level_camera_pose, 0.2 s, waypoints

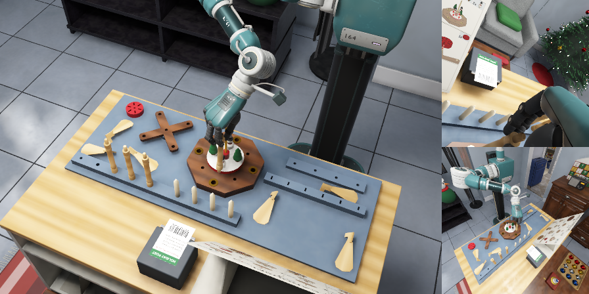R 12 918 774, -7 100 1, -75 -4 -66, 10, tips 15 33 124, 24 56 125, 7 60 126, -10 43 56, -22 42 51. Base. Camera 1948, 1 78 63, 100 -1 0
R503729444493600501425496434010t500500500i500500500m500500500r500500500l500500500 B500500500

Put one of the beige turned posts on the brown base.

R512735446493600502424496435000t502518494i498491497m499489495l501499501
